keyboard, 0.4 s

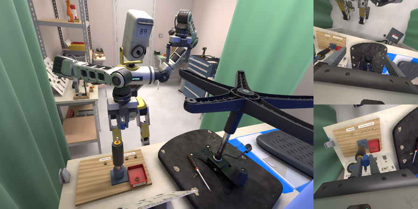R -107 391 500, 0 100 0, 94 -1 34, 20. L 132 174 841, 0 100 0, 94 0 35, 110. Base. Camera 707, 5 49 87, 100 -9 0

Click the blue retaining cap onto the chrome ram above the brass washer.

R> a15 f12 s29 x20
